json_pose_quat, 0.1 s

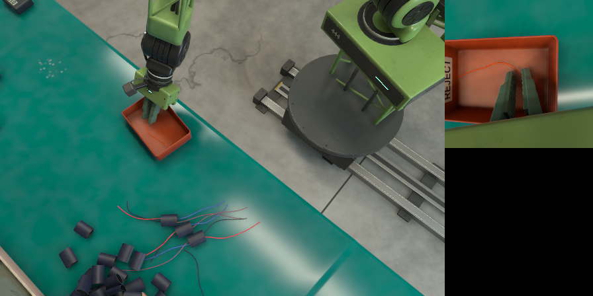R 794 -119 757, 48 17 -86, 33 -94 0, 13. Base. Camera 853 358 1657, -19 -31 -93, -84 54 -1
{"arm": {"position": [0.794, -0.119, 0.757], "rotation": [0.043, -0.951, -0.160, -0.262], "gripper": 0.013}, "base": [0.000, 0.000, 0.000]}

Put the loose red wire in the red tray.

{"arm": {"position": [0.793, -0.118, 0.764]}}
